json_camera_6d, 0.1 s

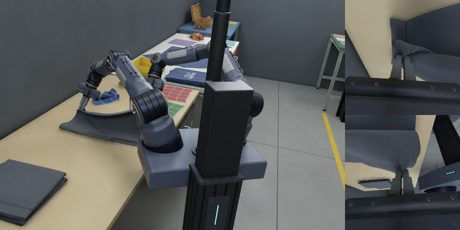R -126 -64 1642, -25 94 -21, 95 20 -24, 3. L -485 -39 1770, -43 90 10, 89 44 -11, 4. Base. Camera 1633, 8 -90 -42
{"right": {"position": [-0.126, -0.064, 1.642], "rotation": [0.183, 0.264, 0.947, 0.951, 0.197, -0.238], "gripper": 0.003}, "left": {"position": [-0.485, -0.039, 1.770], "rotation": [0.139, -0.042, 0.989, 0.890, 0.443, -0.106], "gripper": 0.004}, "base": [0.000, 0.000, 0.000]}

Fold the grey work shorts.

{"right": {"position": [-0.126, -0.064, 1.640], "rotation": [0.183, 0.261, 0.948, 0.951, 0.196, -0.238], "gripper": 0.000}, "left": {"position": [-0.485, -0.040, 1.769], "rotation": [0.139, -0.045, 0.989, 0.889, 0.445, -0.105], "gripper": 0.000}, "base": [0.006, -0.004, 0.000]}
